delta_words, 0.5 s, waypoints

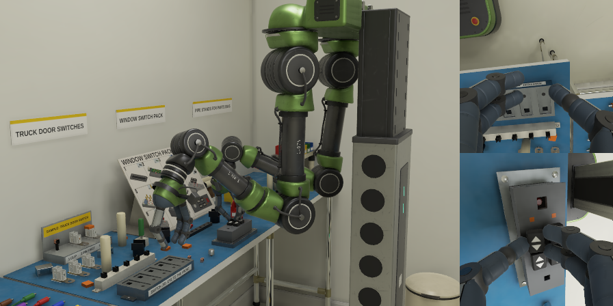R 5 484 1667, 27 95 -15, 84 -31 -44, 14, tips 0 -16 144, 12 15 146, -12 14 146. L -146 394 1165, 0 100 0, -64 0 -77, 26, tips 0 22 146, 12 -21 147, -12 -21 146. Base. Camera 545, 0 16 99, 100 1 0

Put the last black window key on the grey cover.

R right 1 down 1 tipaway 0 open 8t500495500i500505500m500505500 L up 1 tipaway 0 open 1t500500500i500500500m500500500 B500500500
